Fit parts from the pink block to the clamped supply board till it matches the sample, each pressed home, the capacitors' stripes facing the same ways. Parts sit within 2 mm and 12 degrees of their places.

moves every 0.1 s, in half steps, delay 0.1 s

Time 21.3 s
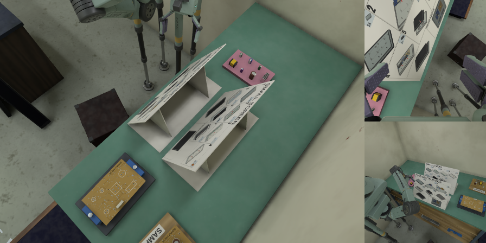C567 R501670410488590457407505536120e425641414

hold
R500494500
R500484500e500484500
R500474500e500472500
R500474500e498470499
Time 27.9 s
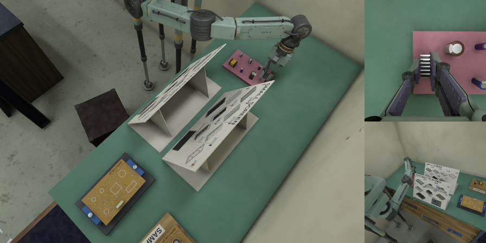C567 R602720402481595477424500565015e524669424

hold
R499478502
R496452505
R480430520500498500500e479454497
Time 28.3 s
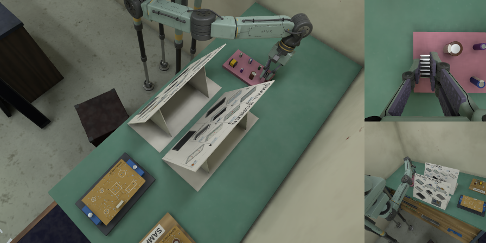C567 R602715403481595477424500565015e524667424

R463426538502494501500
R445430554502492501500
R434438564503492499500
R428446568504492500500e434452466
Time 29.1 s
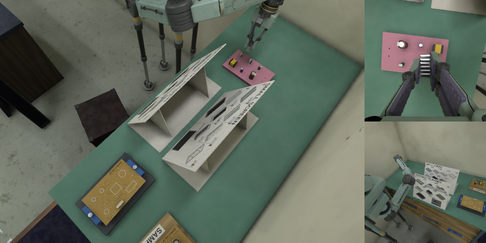C567 R575690427485596476417501555015e499646413

R400458538501494503500e425466482
R394460525501494503500e419470481
R390466510500496504500e412476480
R390472492498498504500e409484479
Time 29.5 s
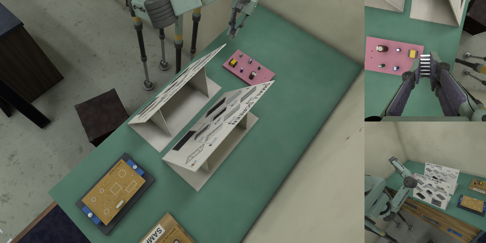C567 R553682432486596475414501552015e481640409

R391476479498498505500e404492479
R390482466498500505500e400500479
R395488455498502505500e400506484
R399492441496504505500e392504491
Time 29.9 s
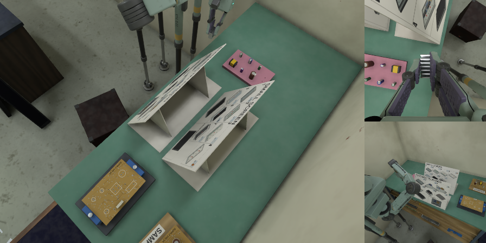C567 R530678426484595473414501551015e460639405

R404496435496504505500e391502504
R405498429495504506500e392502511
R408500426493504506500e396504517
R413500426494506504500e403506520
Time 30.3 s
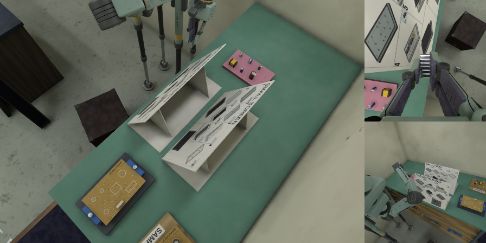C567 R511677411481593470416500554015e438640406

R415498425494506504500e410508525
R417496421493504506500e417510528
R416494418493504506500e423512529
R421490418493504506500e435510528
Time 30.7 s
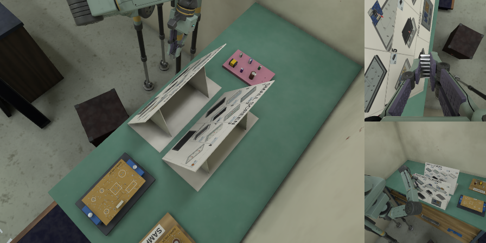C567 R493677395477592467417500556015e420642412

R420486414490504507500e441510528
R427484414490504507500e453512523
R429482413490504507500e461512518
R433476411490502507500e471508516
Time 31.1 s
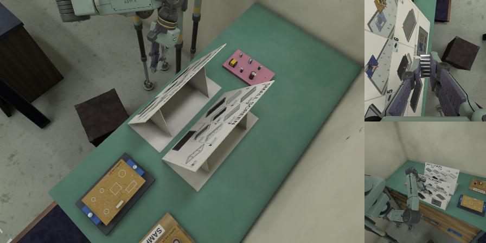C567 R477674377472588463419500559015e409645416

R437470406490502507500e479504512
R444464405488500508500e492498507
R451460404488500508500e502492505
R456454403488500508500
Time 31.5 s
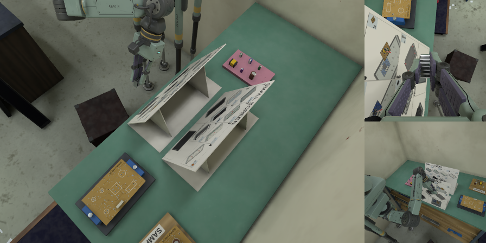C567 R465667358468584457420499560015e407645418

R458452402488500508500
R462454404487500509500
R463454407488500508500e523486493
R474462427489498506500
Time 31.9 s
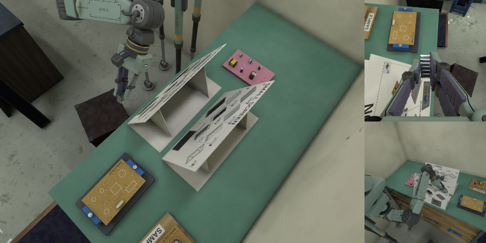C567 R456657338463579452420499560015e411643417

R481472450491498505500
R493488473
R499496488497500501500
hold
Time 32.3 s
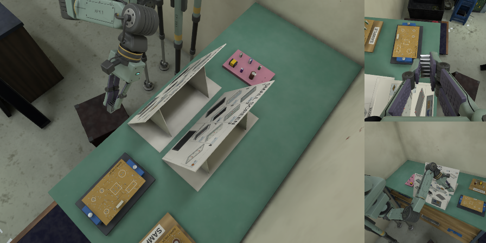C567 R453653331462577449420500560015e413642416

hold
B501500499
B509500494
R500500500 B524500486
B540500477
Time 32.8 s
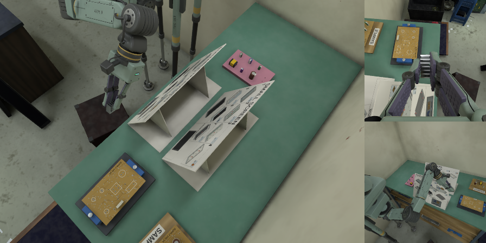C567 R451653330461576449420500560015e409642414

B551500469
B555500466
B550500470
B540500476
